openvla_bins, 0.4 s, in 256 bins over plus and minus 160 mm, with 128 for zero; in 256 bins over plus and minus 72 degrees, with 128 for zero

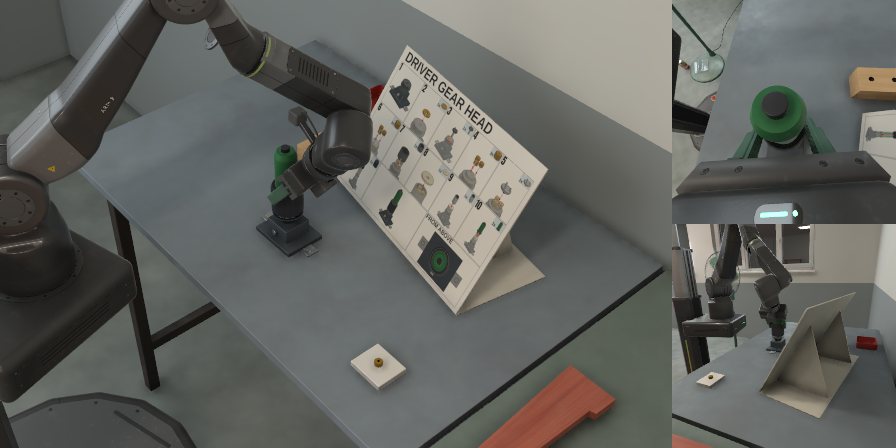R -86 -64 1749, -47 31 83, 65 -51 56, 58. Base. Camera 2022, 0 -74 -67

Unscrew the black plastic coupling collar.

128 128 128 127 87 90 111 128 128 128
